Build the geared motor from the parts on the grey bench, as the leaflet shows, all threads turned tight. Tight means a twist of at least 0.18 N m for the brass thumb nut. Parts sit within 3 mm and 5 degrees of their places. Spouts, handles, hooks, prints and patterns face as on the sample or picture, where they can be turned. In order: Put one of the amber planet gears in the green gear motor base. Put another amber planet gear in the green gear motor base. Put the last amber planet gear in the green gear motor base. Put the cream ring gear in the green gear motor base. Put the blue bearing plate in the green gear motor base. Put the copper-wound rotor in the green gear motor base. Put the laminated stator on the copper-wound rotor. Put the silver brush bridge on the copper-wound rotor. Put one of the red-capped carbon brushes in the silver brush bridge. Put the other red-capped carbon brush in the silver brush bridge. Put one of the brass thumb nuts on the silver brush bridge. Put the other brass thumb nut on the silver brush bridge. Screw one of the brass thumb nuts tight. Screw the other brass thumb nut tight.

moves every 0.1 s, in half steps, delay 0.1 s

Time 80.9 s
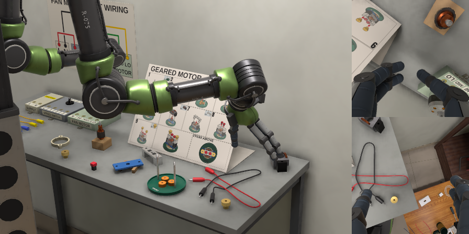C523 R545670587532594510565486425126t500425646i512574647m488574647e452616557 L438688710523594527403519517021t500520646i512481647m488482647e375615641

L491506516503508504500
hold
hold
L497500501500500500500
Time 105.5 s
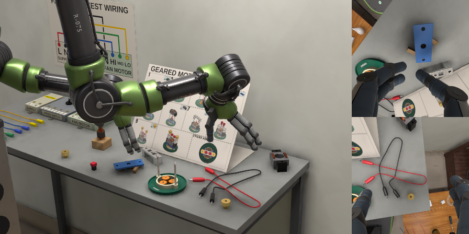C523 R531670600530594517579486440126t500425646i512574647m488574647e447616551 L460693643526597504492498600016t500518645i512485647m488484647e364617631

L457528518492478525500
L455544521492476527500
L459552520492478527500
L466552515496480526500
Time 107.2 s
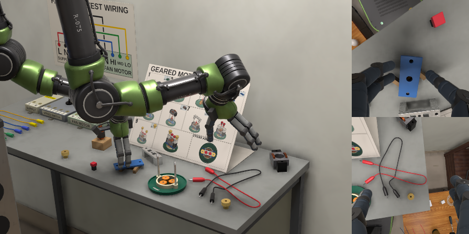C523 R531670600530594517579486440126t500425646i512574647m488574647e447616551 L449706648500600500472500596050t500534645i512467647m488467647e374616631

L497522500
L497516500
L497512500
hold
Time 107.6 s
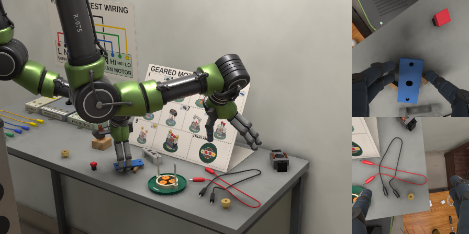C523 R531670600530594517579486440126t500425646i512574647m488574647e447616551 L449709648500600500472500596050t500534645i512467647m488467647e376616631

hold
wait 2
Lt500495500i500505500m500505500
hold
Lt500495500i500505500m500505500
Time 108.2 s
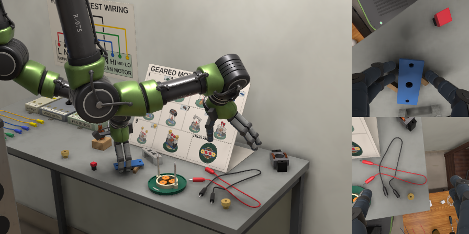C523 R531670600530594517579486440126t500425646i512574647m488574647e447616551 L449710648500600500472500596046t500532645i512469647m488469647e377616631

Lt500495500i500505500m500505500
Lt500495500i500505500m500505500
Lt500495500i500505500m500505500
Lt500499500i500501500m500501500
Lt500494498i500505498m500505498
Lt500488496i500509497m500509497
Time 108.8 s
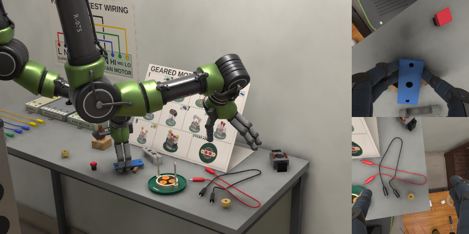C523 R531670600530594517579486440126t500425646i512574647m488574647e447616551 L449710648500600500472500596036t500527646i512474647m488474647e377616631

Lt500484495i500512497m500512497
hold
Li500512497m500512497
L499498499
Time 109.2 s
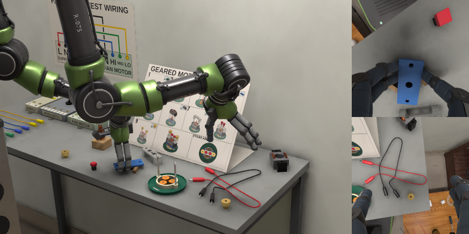C523 R531670600530594517579486440126t500425646i512574647m488574647e447616551 L449710648500600500472500596034t500525645i512475647m488474646e377616631

L499494499
L499486499
L499470499501502496500
L501456496502506491500
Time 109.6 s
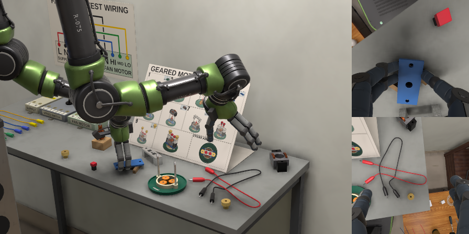C523 R531670600530594517579486440126t500425646i512574647m488574647e447616551 L449709647500600500472500596034t500525645i512475647m488475647e376616631

L506444490504516480500
L516438482508528467500
L528432471512540460500
L540426463514550457500
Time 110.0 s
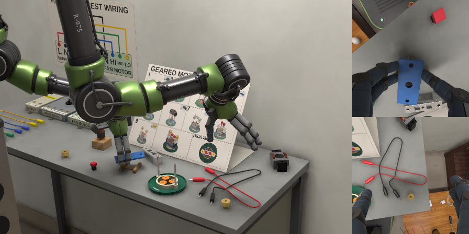C523 R531670600529594517579486440126t500425646i512574647m488574647e447616551 L451702646508600502478500598034t500525645i512475647m488475647e369617631

L555422453515560462500
L569422443515566471500
L581430435517572481500
L588440431518576492500
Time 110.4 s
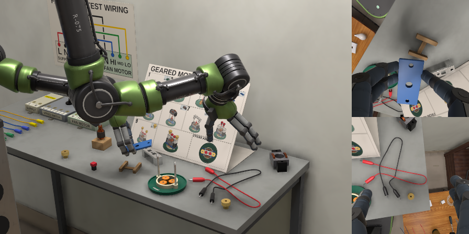C523 R531670600530594517579486440126t500425646i512574647m488574647e447616551 L459691640529596503507495600034t500525645i512475647m488475647e359616632

L589458432517576505500
L583474437514572518500
L572492446510566531500
L560502457508556539500
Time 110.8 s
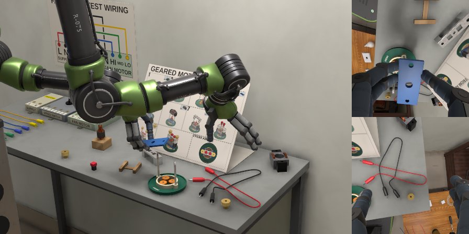C523 R531670600530594517579486440126t500425646i512574647m488574647e447616551 L472683630529596500545486588034t500525645i512475647m488475647e365617631

L545510467504546544500
L533512478503536542500
L520512486502524531500
L509512492500514518500
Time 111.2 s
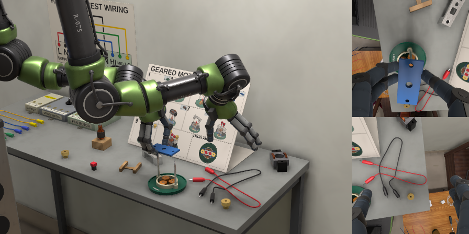C523 R531670600530594517579486440126t500425646i512574647m488574647e447616551 L480685624508600498569496573034t500525645i512475647m488475647e380615628

hold
hold
hold
hold
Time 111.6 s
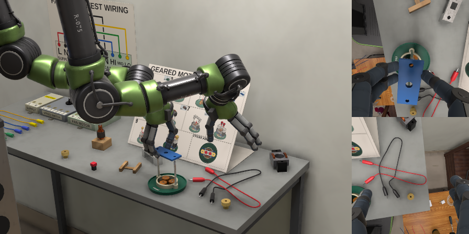C523 R531670600530594517579486440126t500425646i512574647m488574647e447616551 L481686623499600498573502568034t500525645i512475647m488475647e385614627

hold
L500500500500500500500
L499502501499498501500
L499504504499496501500
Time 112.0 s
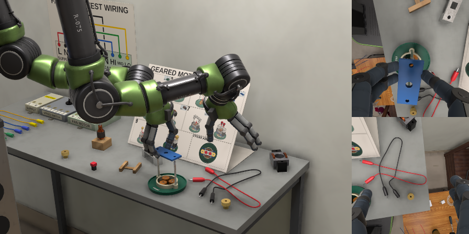C523 R531670600530594517579486440126t500425646i512574647m488574647e447616551 L482686623499600498573502568034t500525645i512475647m488475647e385614627

L498508506
L497510503
L497512503
L497512500
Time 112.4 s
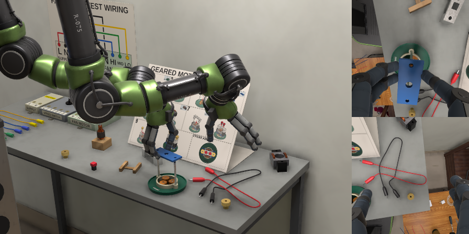C523 R531670600530594517579486440126t500425646i512574647m488574647e447616551 L482688623499600497572503570034t500525645i512475647m488475647e386614627

L497512500
L497512500
L497512500
L497512500
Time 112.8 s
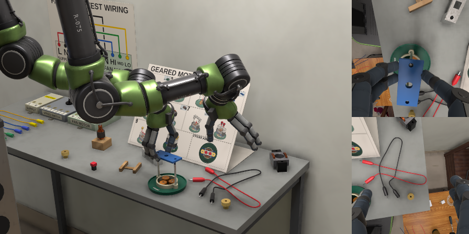C523 R531670600530594517579486440126t500425646i512574647m488574647e447616551 L482690623499600497572503570034t500525645i512475647m488475646e387614627

hold
hold
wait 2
L497506500
L497512500
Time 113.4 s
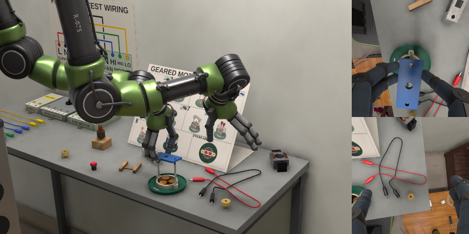C523 R531670600530594517579486440126t500425646i512574647m488574647e447616551 L482691623499600497572503570034t500525645i512474647m488475646e387614627

L497522500
L497534500
L496544499
L497546500
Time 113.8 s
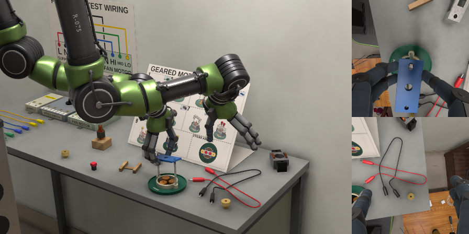C523 R531670600530594517579486440126t500425646i512574647m488574647e447616551 L482694623499600497572503570031t500524644i512475646m488477646e388614627

L497540500t500489497i500514496m500507498
L497538500i500510497m500505499
L496538499t500498501i500503501m500502501
L497536500t500498501i500501501m500502501
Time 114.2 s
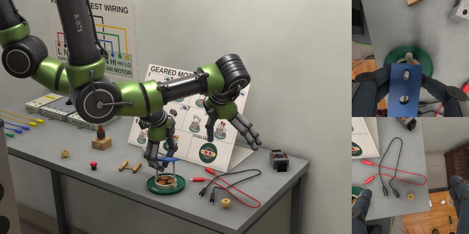C523 R531670600530594517579486440126t500425646i512574647m488574647e447616551 L482701623498600497572503570006t500511641i512489643m488488643e390613627

L497530500t500497500i500502501m500503500
L499520501t500493498i500506499m500506499
Lt500493497i500507498m500506498
Lt500494498m500506498
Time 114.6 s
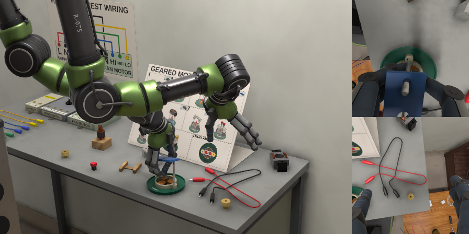C523 R531670600530594517579486440126t500425646i512574647m488574647e447616551 L482705623498600497572503569000t500506641i512491644m488491644e392613626

Lt500496499i500506498
L497498500i500505499m500504500
Lt500502502i500501501m500500501
Lt500507504i500496502m500496502
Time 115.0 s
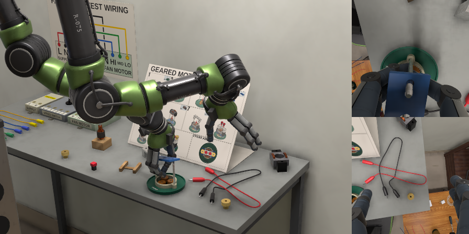C523 R531670600530594517579486440126t500425646i512574647m488574647e447616551 L482706623499600497572503569000t500503640i512494643m488494643e393613626

Li500496502m500496502
Lt500502502i500499501m500499501
Lt500500502i500501502m500501502
Lt500499502
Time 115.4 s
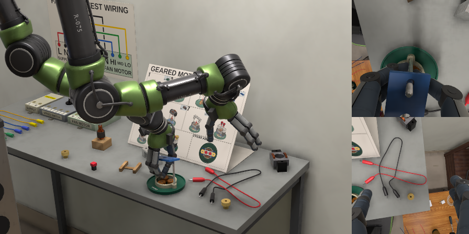C523 R531670600529594517579486440126t500425646i512574647m488574647e447616551 L482706623499600497572503569000t500509644i512491645m488491645e393613626

Lt500498501i500503501m500502501
Lt500506500i500495500m500494500
L497498500t500515500i500486500m500485500
L499496499497500500500t500523500i500477500m500477500
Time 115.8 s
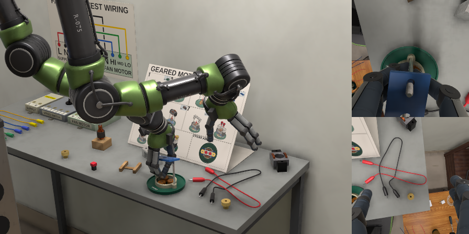C523 R531670600530594517579486440126t500425646i512574647m488574647e447616551 L482706623499600497572503569002t500510645i512491646m488490646e393613626

L499490499496502499500t500521500i500479500m500479500
L499486499491502498500
L499480499489502498500i500493500
L501476499487502497500t500502500
